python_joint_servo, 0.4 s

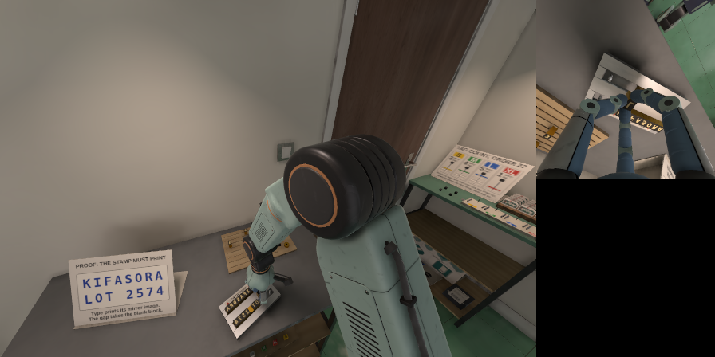R joints -12 22 127 -3 25 -95, 366 83 66, 1 0 -100, -34 94 0, 11, tips 0 -6 145, 15 8 146, -16 8 146. Torso joints 301. Base. Camera 54 178 726, 80 -31 -52, -36 -93 0
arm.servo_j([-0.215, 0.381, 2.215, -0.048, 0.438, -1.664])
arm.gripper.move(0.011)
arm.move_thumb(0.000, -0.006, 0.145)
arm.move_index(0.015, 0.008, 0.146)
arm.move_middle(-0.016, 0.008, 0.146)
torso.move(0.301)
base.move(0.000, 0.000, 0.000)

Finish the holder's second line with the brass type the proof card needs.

arm.servo_j([-0.215, 0.376, 2.231, -0.032, 0.435, -1.685])
arm.gripper.move(0.000)
arm.move_thumb(0.000, 0.000, 0.142)
arm.move_index(-0.001, 0.004, 0.139)
arm.move_middle(0.000, 0.003, 0.139)
